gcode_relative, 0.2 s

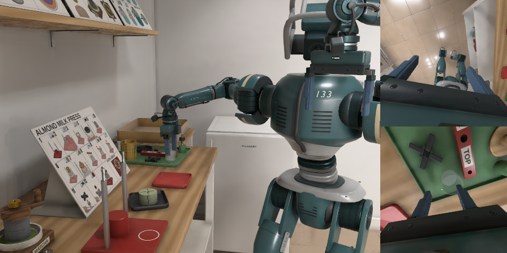R 89 -590 58, -5 -1 -100, -94 -33 5, 57. L 376 182 363, 0 0 -100, 0 -100 0, 110. Base. Camera 1176 445 491, -74 -63 -21, -65 76 0

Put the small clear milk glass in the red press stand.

T1 G91 G1 X-0.2 Y-0.5 Z1.5 A0.5 B-3.1 C0.0 S66.7
M100 (base) -0.1 0.1 0.0
